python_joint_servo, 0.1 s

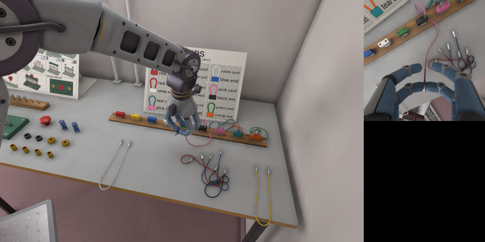R joints -17 25 97 0 53 85, 864 170 128, 8 2 -100, 37 -93 1, 19, tips 18 -12 141, 18 23 146, -18 10 131, -18 -9 131. Torso joints 299. Camera 601 -259 622, 38 63 -67, 87 -49 3
arm.servo_j([-0.299, 0.440, 1.697, 0.000, 0.922, 1.490])
arm.gripper.move(0.019)
arm.move_thumb(0.018, -0.012, 0.141)
arm.move_index(0.018, 0.023, 0.146)
arm.move_middle(-0.018, 0.010, 0.131)
arm.move_ring(-0.018, -0.009, 0.131)
torso.move(0.299)

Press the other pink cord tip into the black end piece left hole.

arm.servo_j([-0.295, 0.295, 1.835, 0.011, 0.621, 1.495])
arm.move_thumb(0.018, -0.011, 0.142)
arm.move_middle(-0.018, -0.021, 0.105)
arm.move_ring(-0.018, 0.022, 0.104)
